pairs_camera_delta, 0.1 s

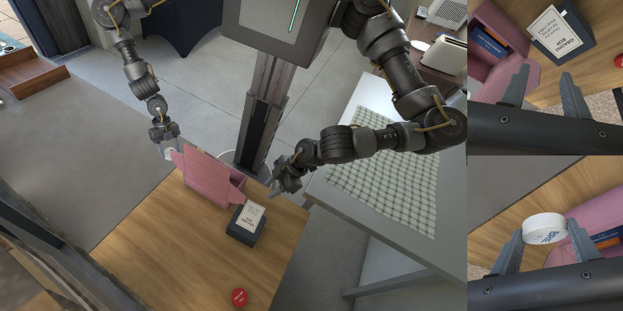R -267 -13 955, 8 84 54, 80 -38 46, 54. L 122 114 767, -46 59 66, 12 78 -61, 40. Base. Camera 895, 11 -61 -79

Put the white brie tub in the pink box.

R: position x=+55 y=-8 z=+0 rotation rx=+4.1 ry=-6.2 rz=-5.0 grip=-3 | L: position x=-13 y=+9 z=+1 rotation rx=+1.0 ry=+2.8 rz=+9.8 grip=-3 | base forward=+0 left=+0 turn_left=+0.0
